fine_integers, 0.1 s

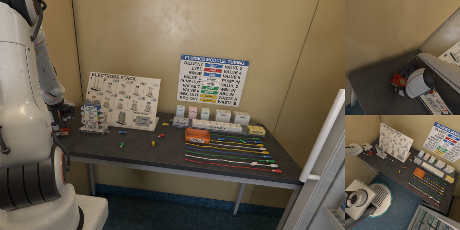R 532 283 27, 4 3 -100, 90 43 5, 35, tips 22 43 178, 31 99 181, 5 99 182, -14 57 94, -30 55 85. Base. Camera -233 -302 500, 92 4 -39, 8 -99 9
53191,28311,2655,16640,26403,753,3503,2241,4289,17770,3133,9939,18119,541,9906,18213,-1383,5719,9361,-3002,5538,8459,0,0,0

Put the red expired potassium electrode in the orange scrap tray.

53211,28312,3015,16644,26391,721,1971,2114,5566,17447,3091,9334,18037,582,9090,18012,-1383,5709,9330,-3039,5556,8497,-8,-4,0
